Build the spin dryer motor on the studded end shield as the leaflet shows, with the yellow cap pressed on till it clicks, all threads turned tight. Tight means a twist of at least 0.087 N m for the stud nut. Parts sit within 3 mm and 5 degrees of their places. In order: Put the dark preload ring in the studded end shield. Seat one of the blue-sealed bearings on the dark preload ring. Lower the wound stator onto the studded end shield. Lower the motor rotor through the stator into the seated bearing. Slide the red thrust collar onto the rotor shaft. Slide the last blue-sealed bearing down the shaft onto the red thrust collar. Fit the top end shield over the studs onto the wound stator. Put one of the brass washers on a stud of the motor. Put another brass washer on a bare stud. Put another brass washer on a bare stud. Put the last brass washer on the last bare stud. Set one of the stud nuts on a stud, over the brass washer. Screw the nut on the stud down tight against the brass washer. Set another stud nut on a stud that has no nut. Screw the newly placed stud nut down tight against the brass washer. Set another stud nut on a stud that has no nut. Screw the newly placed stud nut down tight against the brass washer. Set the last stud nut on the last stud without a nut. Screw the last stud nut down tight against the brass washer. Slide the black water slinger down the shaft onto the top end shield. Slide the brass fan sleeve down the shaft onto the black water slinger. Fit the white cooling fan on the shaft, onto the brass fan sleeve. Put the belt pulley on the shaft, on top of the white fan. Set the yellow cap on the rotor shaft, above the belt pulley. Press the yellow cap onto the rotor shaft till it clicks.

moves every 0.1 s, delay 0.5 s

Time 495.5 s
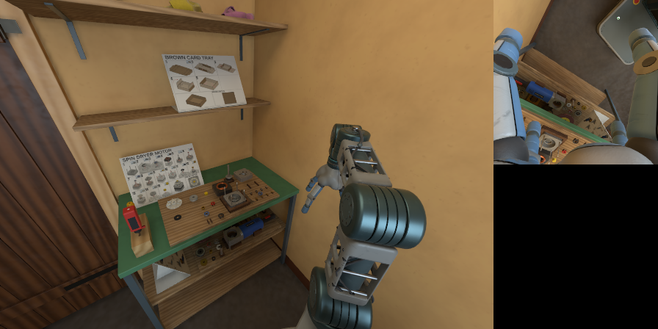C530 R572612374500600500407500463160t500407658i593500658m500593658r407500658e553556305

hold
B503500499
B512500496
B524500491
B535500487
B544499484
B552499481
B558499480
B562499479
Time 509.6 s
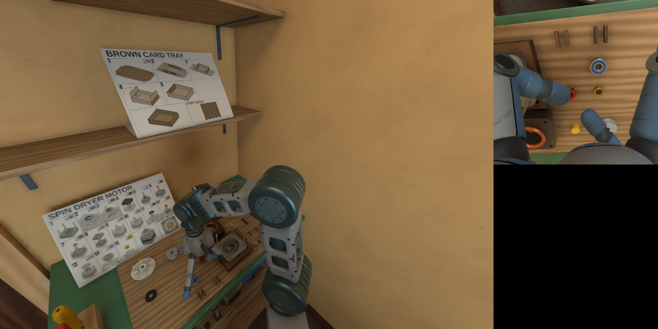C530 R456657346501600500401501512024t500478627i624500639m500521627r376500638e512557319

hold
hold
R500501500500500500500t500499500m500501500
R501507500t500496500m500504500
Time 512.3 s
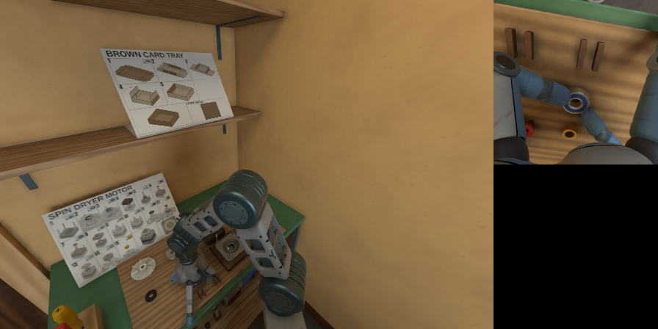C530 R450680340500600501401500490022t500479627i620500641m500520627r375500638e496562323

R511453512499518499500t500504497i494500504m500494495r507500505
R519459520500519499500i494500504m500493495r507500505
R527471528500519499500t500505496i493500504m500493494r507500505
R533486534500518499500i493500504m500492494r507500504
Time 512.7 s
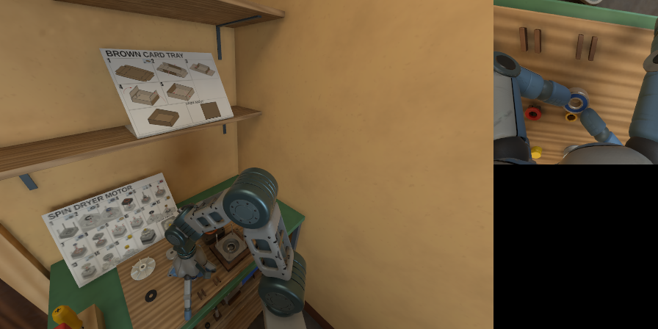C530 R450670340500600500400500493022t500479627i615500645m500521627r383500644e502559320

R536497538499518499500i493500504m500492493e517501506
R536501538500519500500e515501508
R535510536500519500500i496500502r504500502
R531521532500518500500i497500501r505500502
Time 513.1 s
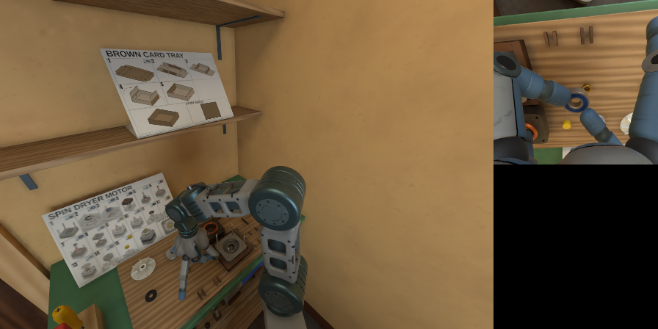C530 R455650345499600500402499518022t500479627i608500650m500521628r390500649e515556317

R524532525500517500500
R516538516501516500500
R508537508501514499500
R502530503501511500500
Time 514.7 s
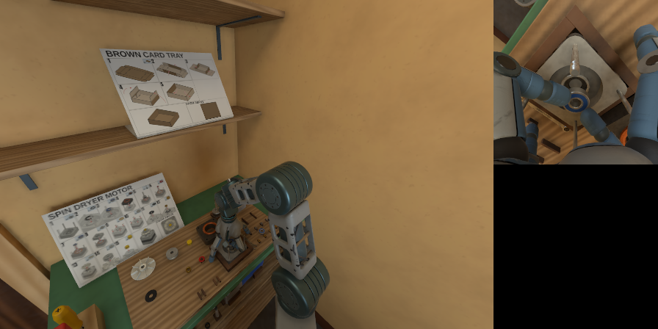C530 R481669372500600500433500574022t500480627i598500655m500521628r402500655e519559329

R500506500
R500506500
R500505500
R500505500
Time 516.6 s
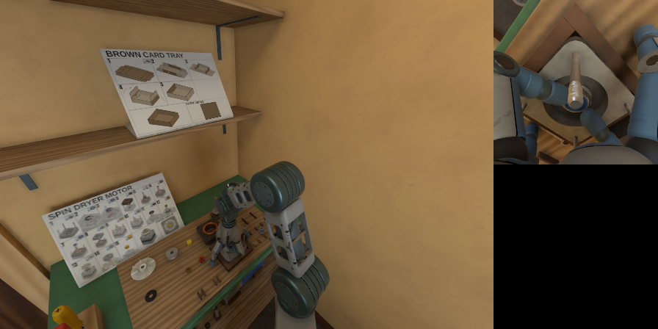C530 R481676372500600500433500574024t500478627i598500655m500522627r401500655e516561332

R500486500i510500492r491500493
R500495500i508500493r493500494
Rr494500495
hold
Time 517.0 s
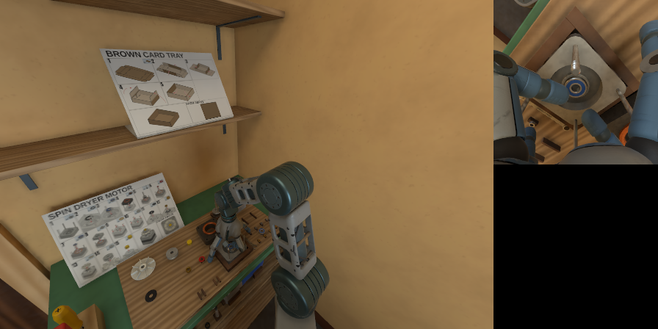C530 R481668372500600500433500574027t500477627i603500653m500523627r396500652e519559327

Rt500500501m500500501
Rt500493511i497500503m500507511r503500503
Rt500474526i487500511m500528527r513500511
Rt500451530i477500516m500554530r524500516
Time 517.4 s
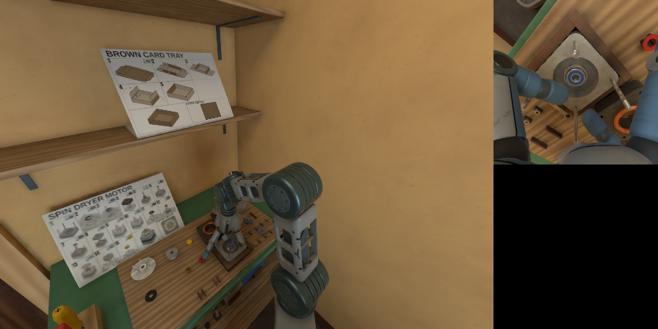C530 R481660372500600500433500574027t500477627i621500641m500523628r380500641e522558325

Rt500439518i474500516m500562519r526500516
Ri480500510r520500510
Ri489500505m500526498
Rt500492498
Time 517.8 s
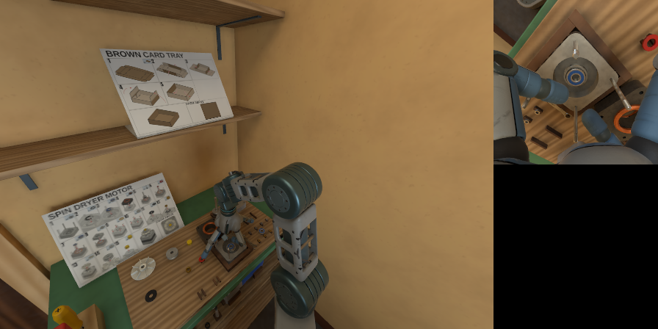C530 R481660372500600500433500574029t500476630i623500639m500524630r377500639e522558325

hold
R498500502t500505500i493500500m500494500r507500500
R489498510t500512500i488500500m500488500r513500500
R478496518500501500500t500512500i488500500m500488500r512500500
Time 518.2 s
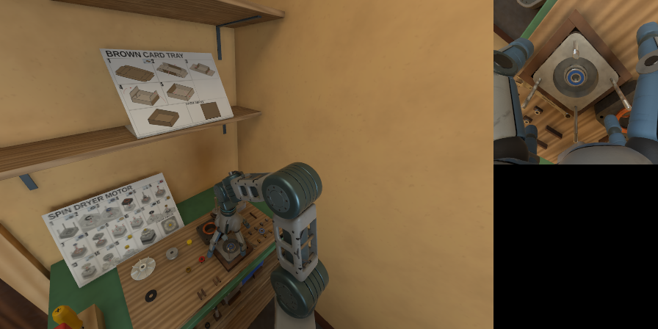C530 R481660372500600500433500574150t500414659i598500656m500583659r402500656e522558325

R467494526t500511500i489500500m500489500r512500500
R462493531500502500500t500511500i488500500m500489500r512500500
R461494532t500511500i489500500m500489500r512500500
R464497530501502500500t500510500i489500500m500489500r510500500
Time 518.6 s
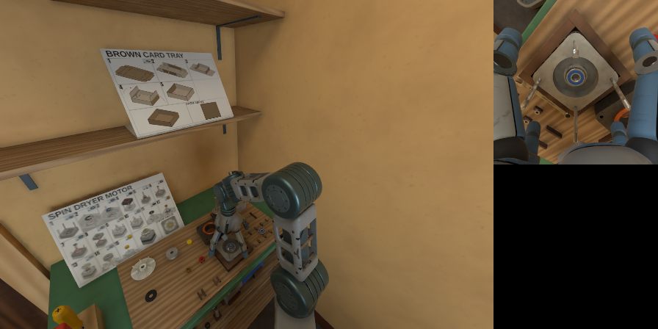C530 R481660372500600500433500574160t500408657i593500658m500592657r408500657e521558325

R472501523t500503500i495500500m500495500
R481505515t500503500i497500500m500497500
R491504508t500504500i495500500m500495500r506500500
Rt500509500i487500500m500487500r513500500
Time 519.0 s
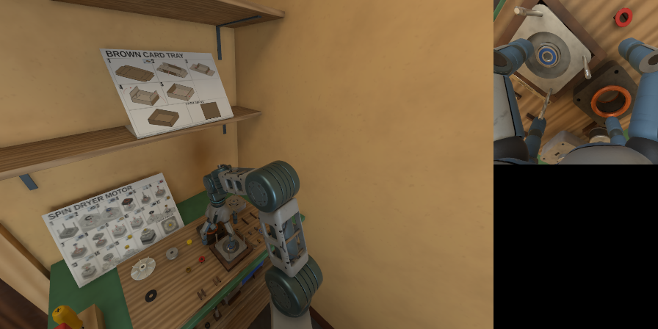C530 R471658381500600500434500575139t500421658i580500658m500579658r421500658e511561333

R500500500t500502500i496500500m500497500r504500500
Rt500497500i502500500m500502500r496500500
hold
hold
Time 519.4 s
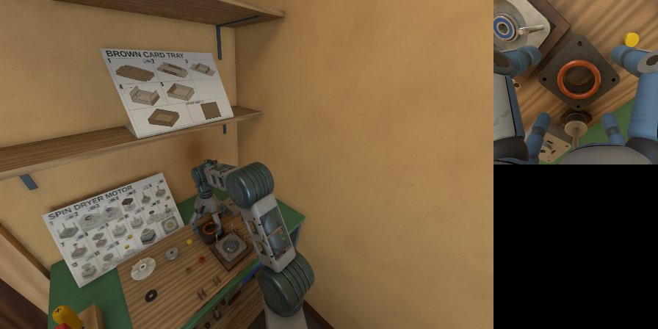C530 R456657393501600500435501576118t500431658i569500658m500569658r432500658e499567341

R500507500
R500516499500501500500
R501521499
R501521500
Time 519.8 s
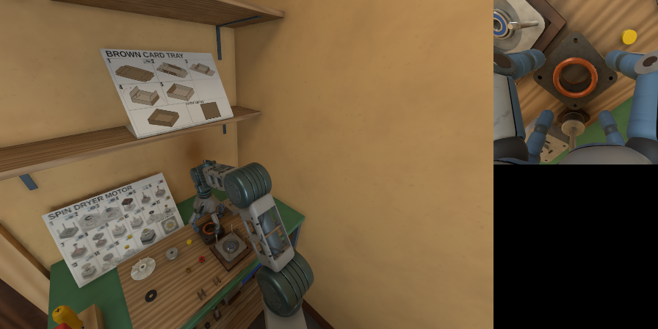C530 R455658394500600500435500576108t500436658i563500658m500563658r439500658e499567342

R500517500
R500513500
R500506500
hold
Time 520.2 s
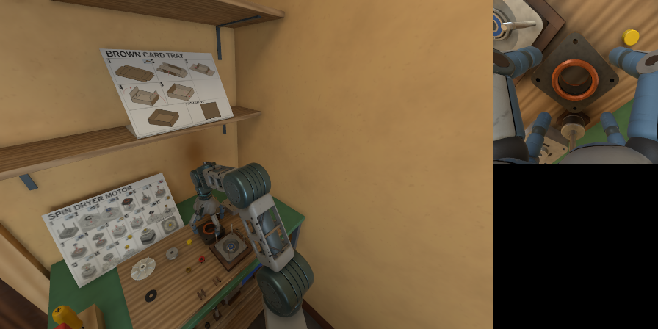C530 R455661394500600500436500577114t500433658i566500658m500566658r433500658e498568343

hold
R500500500t500504500i496500500m500496500r505500500
hold
Rt500504500i496500500
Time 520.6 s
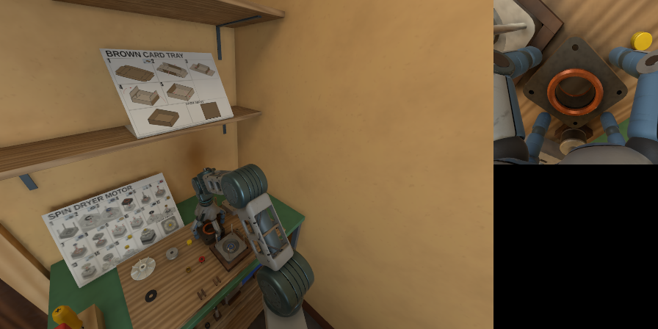C530 R455669393500600500436500577114t500433658i567500658m500566658r433500658e497570345

Rt500504500i496500500m500496500r505500500
Rt500504500i496500500m500496500r505500500
Rt500504500i495500500m500496500
Rt500499500i500500499m500500499r499500500
Rt500509499i485500499m500485499r515500499
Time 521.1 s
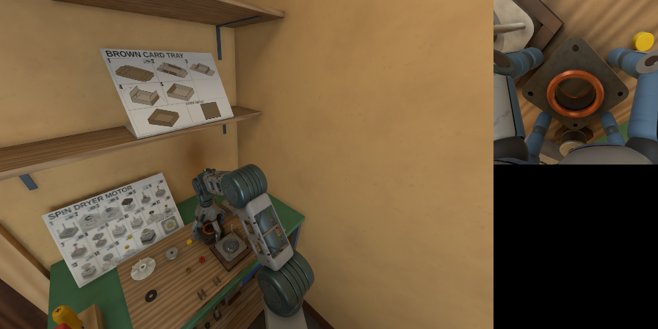C530 R455669393500600500436500577110t500435658i564500658m500564658r436500658e497570345

Rt500520497i470500495m500470495r531500495
Rt500529494i458500490m500458490r543500489
R500495500t500527495
R500488500
R500476499
R501463499e511493492
R504452497500499501500e514490489
R508448495e515487486
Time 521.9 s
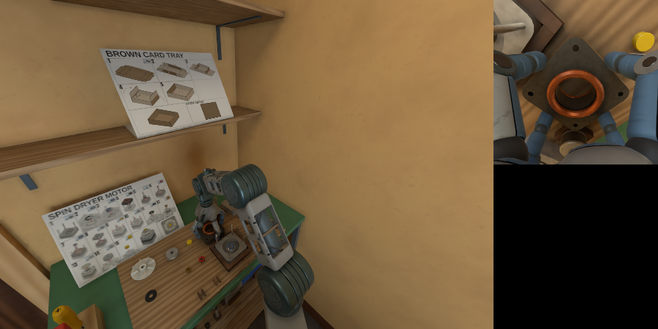C530 R456669393500600500436500577099t500440657i559500657m500559658r441500658e497570345

R513451489500499500500
R521460481500498500500
R530472476
R535484472500499500500
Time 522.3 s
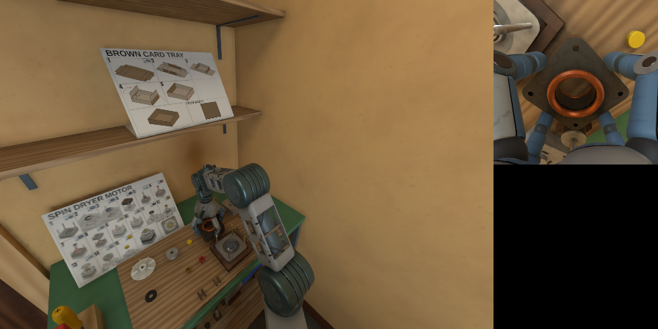C530 R456662393500600500436500577099t500441657i559500658m500559658r441500658e499568342

R534493471
R531496473500499499500
R526496478
R520496483499499500500
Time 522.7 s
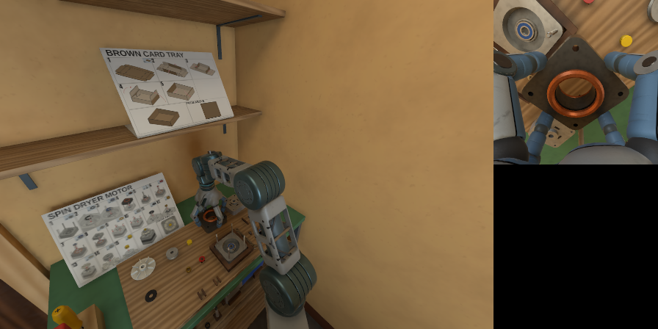C530 R462643388500600500434500576099t500441657i559500658m500559658r441500658e508562334

R513496489
hold
hold
hold
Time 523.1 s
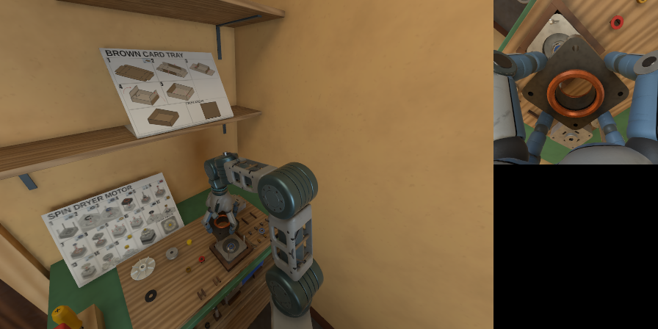C530 R475641377500600501433499575099t500441657i559500658m500559658r441500658e521557323

hold
hold
R501495499
hold
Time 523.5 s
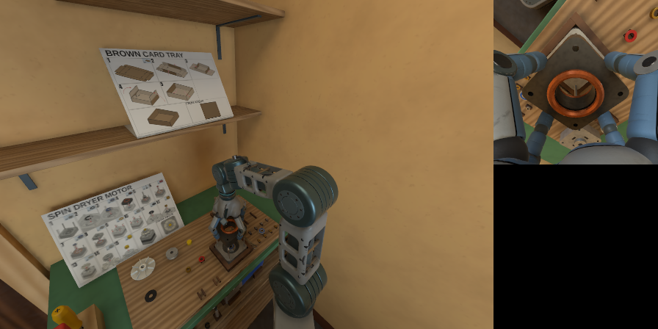C530 R481641372500600500433500574099t500441657i559500658m500559658r441500658e526556318

hold
hold
hold
R500497499
R500499499
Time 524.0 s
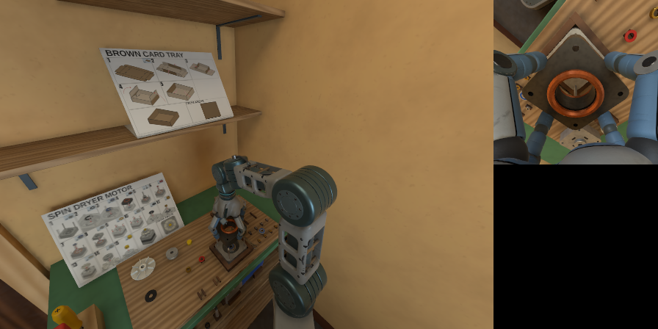C530 R482641372500600500433500574099t500441657i559500658m500559658r441500658e526556318

R500501499
R500501500
R500501500
R501500500
R501500499
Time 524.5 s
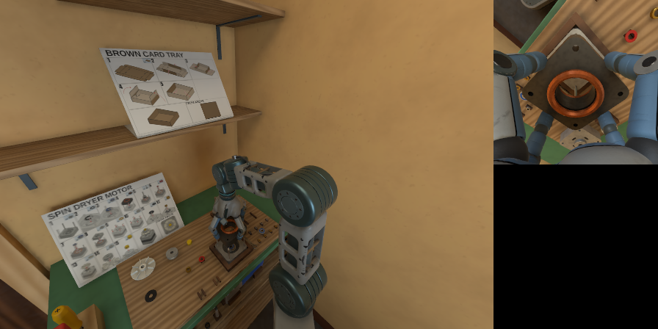C530 R482641372500600500433500574099t500441657i559500658m500559658r441500658e526556318

R501501499
R500501499
R500501499
R500501499
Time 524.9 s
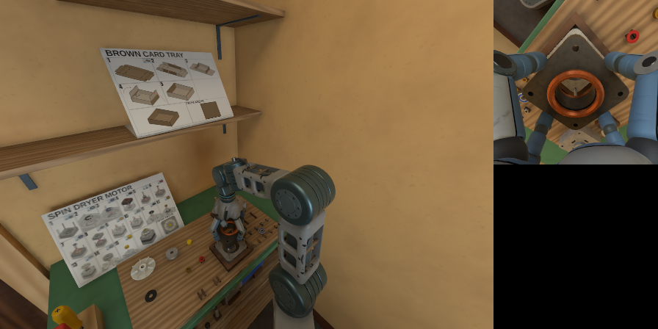C530 R481644372500600500433500574099t500441657i559500658m500559658r441500658e526556319

R500500499
hold
hold
R501503499
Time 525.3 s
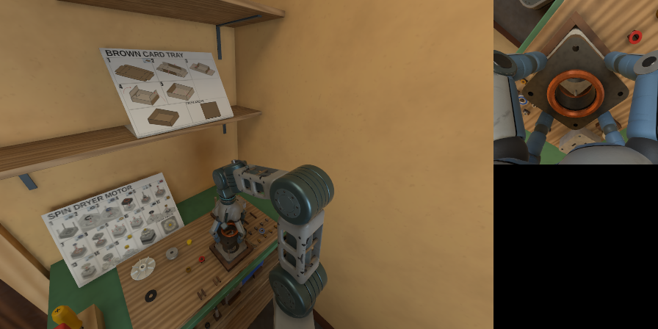C530 R482646372500600500433500574099t500441657i559500658m500559658r441500658e525556319

R501511500
R500516500
R500517499
R500518499
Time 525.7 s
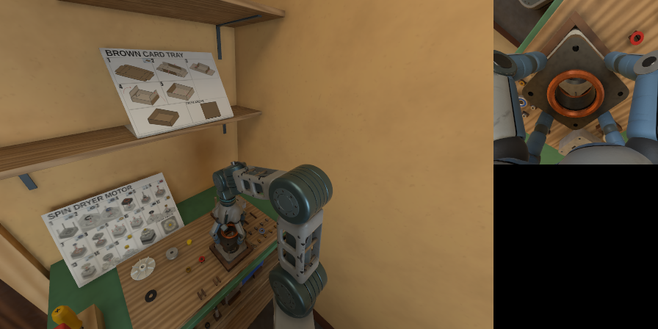C530 R481648372500600500433500574099t500441657i559500658m500559658r441500658e525556320

R501517499
R501513500
R501508499
R500501499
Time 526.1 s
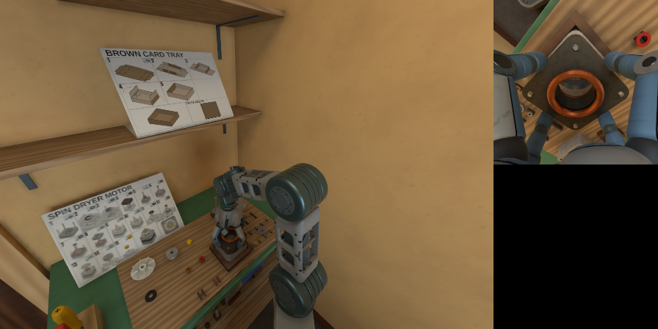C530 R481655372500600500433500574099t500441657i559500658m500559658r441500658e523557322

hold
hold
R500496500500500500500
hold
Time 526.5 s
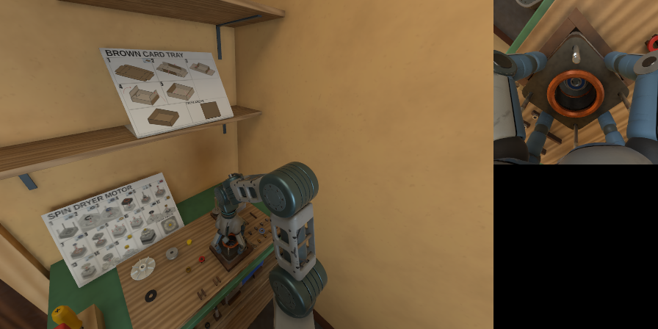C530 R482664372500600500433500574099t500441657i559500658m500559658r441500658e520558325

hold
hold
hold
hold
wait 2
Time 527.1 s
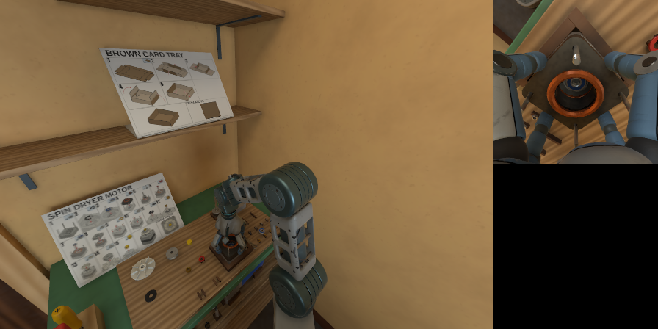C530 R482664372500600500433500574099t500441657i559500658m500559658r441500658e520558326

R500501499t500519498i471500495m499471495r530500495
R500502499500499500500t500505499i491500499m500491499r509500499
Rt500499500i501500500m500501500r499500500
R500500499499500500500t500497500i503500500m500503500r497500500
R500491499t500495500i505500500m500505500r495500500
R500479500t500494500i507500500m500506500r494500500
R498468504i505500500
R496464510t500498500m500503500r498500500
R490468523m500501500
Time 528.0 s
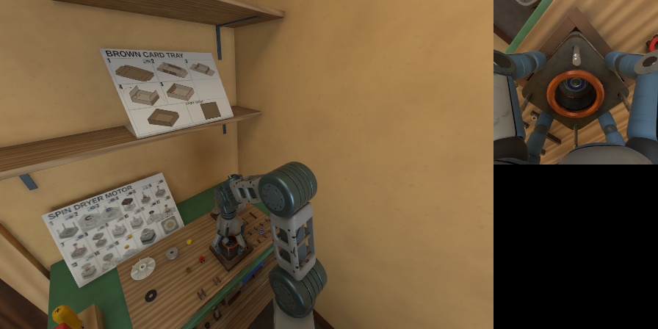C530 R481664372500600501432499574102t500439657i560500657m500560657r439500657e520558326

R484475534
R481483541
R480488543
R480490544
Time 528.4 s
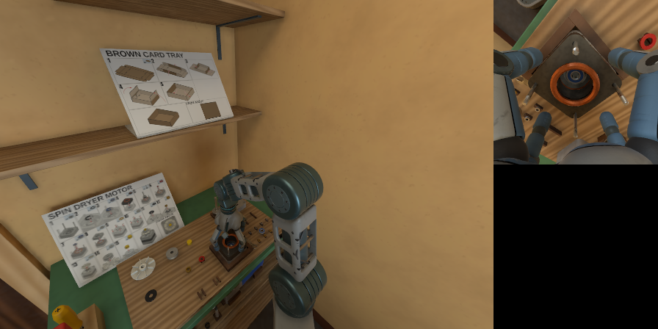C530 R481656373499600500433500574113t500433657i566500657m500566658r434500658e522557323

R480491544
R480492544
R480492544
R481493541
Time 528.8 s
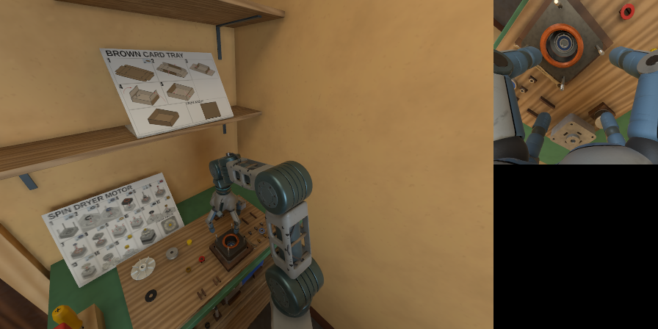C530 R475644386500600500432500574114t500433657i567500657m500567658r433500658e516559330

R483496536
R487501527
R491506519
R495505510
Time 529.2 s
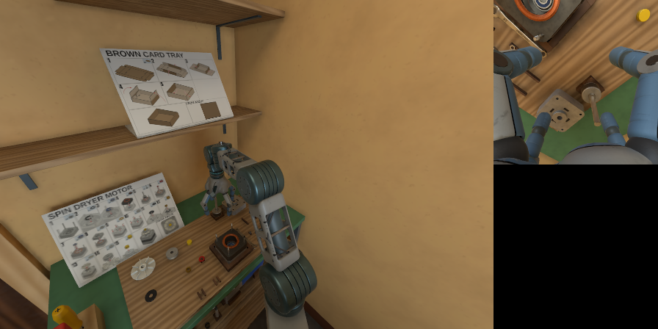C530 R467639404500600499432501574114t500433657i567500657m500567658r433500658e505566344

hold
R500499501
hold
hold
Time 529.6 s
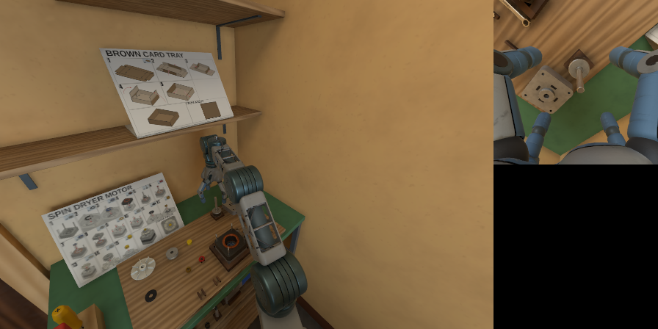C530 R460637420500600499432501574114t500433657i567500657m500567658r433500658e495578357

hold
hold
hold
R499500501
